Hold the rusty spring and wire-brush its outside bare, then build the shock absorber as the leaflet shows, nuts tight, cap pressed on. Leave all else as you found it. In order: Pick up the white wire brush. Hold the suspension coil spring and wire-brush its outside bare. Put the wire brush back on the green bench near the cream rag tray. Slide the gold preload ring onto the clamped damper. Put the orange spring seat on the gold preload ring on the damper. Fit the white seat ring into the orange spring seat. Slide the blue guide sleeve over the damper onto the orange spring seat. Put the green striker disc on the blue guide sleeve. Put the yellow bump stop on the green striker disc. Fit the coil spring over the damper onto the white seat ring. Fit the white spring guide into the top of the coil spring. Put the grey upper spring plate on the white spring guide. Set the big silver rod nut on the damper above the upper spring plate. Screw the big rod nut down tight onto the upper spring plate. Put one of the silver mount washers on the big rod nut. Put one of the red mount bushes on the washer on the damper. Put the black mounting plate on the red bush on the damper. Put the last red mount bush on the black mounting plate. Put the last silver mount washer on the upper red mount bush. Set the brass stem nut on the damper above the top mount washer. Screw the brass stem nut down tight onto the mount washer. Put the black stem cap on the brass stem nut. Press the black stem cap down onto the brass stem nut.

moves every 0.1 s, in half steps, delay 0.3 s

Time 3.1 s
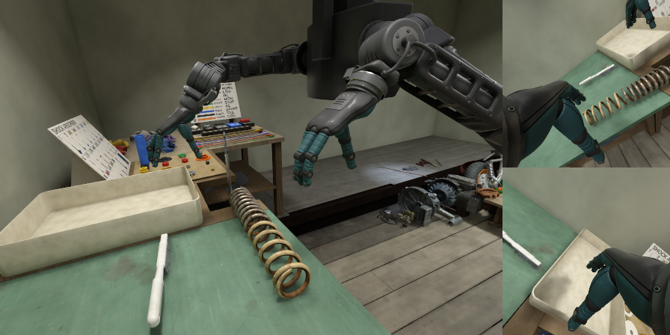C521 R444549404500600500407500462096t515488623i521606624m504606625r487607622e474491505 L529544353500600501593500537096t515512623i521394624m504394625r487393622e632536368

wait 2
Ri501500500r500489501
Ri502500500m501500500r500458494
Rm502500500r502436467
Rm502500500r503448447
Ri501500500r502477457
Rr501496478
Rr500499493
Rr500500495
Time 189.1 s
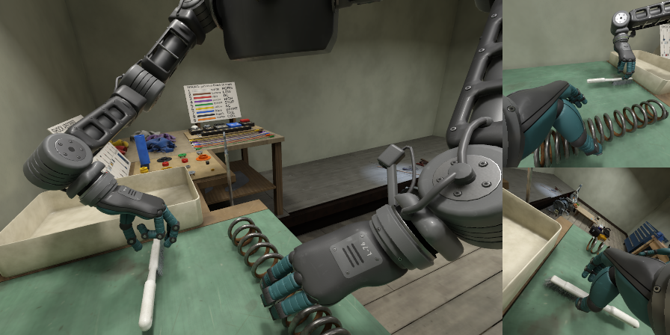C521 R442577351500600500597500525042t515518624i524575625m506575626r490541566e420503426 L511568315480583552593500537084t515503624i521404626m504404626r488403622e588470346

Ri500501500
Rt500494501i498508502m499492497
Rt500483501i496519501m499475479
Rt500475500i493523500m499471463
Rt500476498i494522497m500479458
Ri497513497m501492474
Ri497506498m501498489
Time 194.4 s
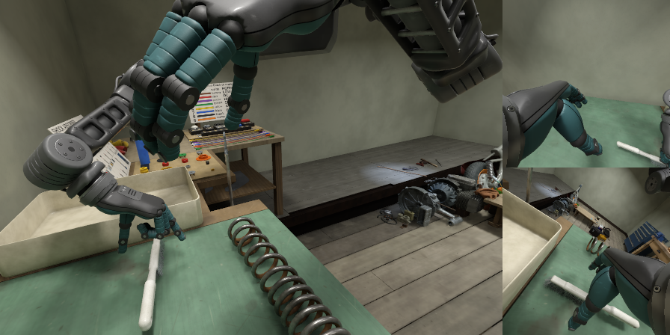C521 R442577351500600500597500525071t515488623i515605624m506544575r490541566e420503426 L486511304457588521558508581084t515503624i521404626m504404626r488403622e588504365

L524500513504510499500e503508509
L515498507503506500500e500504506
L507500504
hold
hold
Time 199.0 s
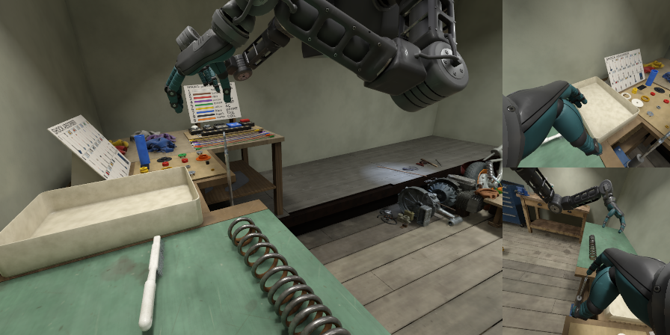C521 R469508486534594504513500401048t515504625i515590625m506544575r490540566e492488580 L471510385494587550599500512084t515503624i521404626m504404626r488403622e579508372

B491500486
hold
hold
hold
hold
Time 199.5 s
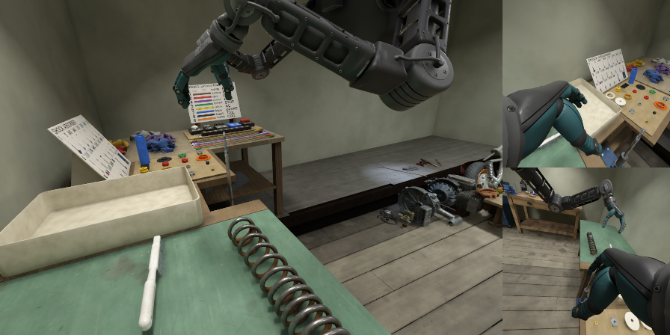C521 R477508499535594501505500400048t515504625i515590625m506544575r490540566e508488590 L471510398498587550600500504084t515503624i521404626m504404626r488403622e577508375

hold
R500502500 L500502500
R500510500e500510500 L500510500e500510500
R500524500e500524500 L500524500e500524500
R500538500e500536500 L500538500e500536500
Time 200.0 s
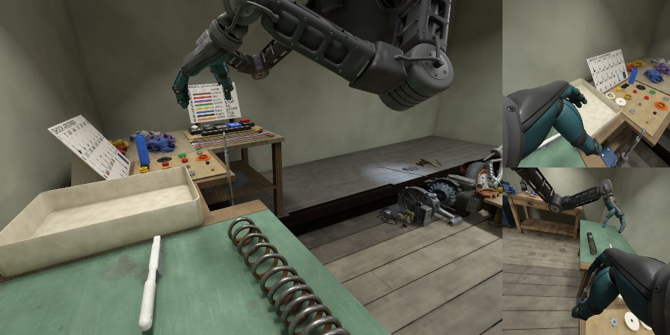C521 R477508498535594502505500400048t515504625i515590625m506544575r490540566e507488590 L470510397498587550600500504084t515503624i521404626m504404626r488403622e577508375

R500546500e501542501 L500546500e501542501
R500550500e503544500 L500550500e503544503
R500544500e501542501 L500544500e501542501
R500540500e500540500 L500538500e500540500
R500538500e500540500 L500538500e500540500
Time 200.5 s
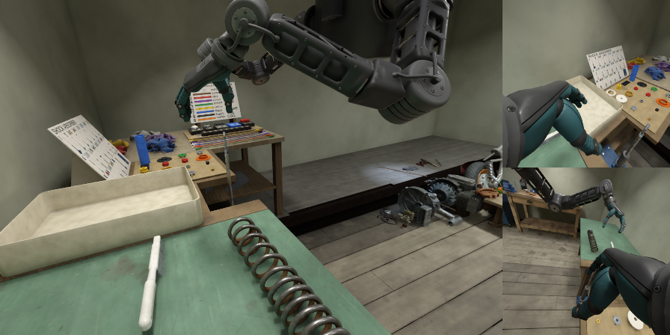C521 R477518498535594502505500400048t515504625i515590625m506544575r490540566e508497590 L470521398498587550600500504084t515503624i521404626m504404626r488403622e578517376

R500540500e500540500 L500540500e501540499
R500540500e500540500 L500542500e500540500
R500540500e500540500 L500540500e500540500
R500540500e500540500 L500538500e500540500
R500538500e500540500 L500538500e499540499
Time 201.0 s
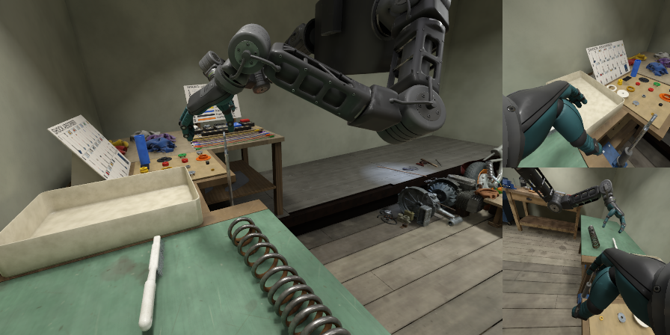C521 R477529498535594502505500400048t515504625i515590625m506544575r490540566e508506590 L471531398498587550600500504084t515503624i521404626m504404626r488403622e578526376

R500540500e500540500 L500540500e500540500
R500540500e500540500 L500540500e500540500
R500540500e500540500 L500540500e500540500
R500532500e497538500 L500532500e497538497
R500520500e496532499 L500520500e494530497
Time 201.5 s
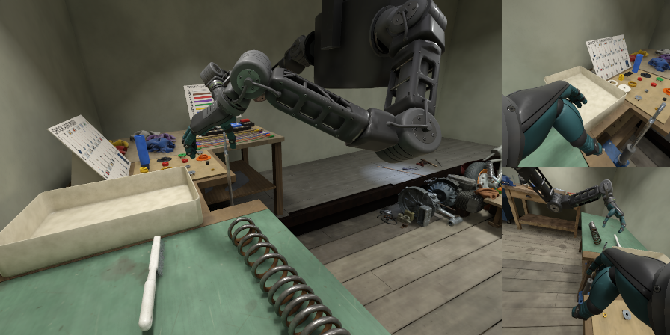C521 R477539498535594502505500400048t515504625i515590625m506544575r490540566e508517590 L471542398498587550600500504084t515503624i521404626m504404626r488403622e578537376

hold
hold
hold
L500504500
hold
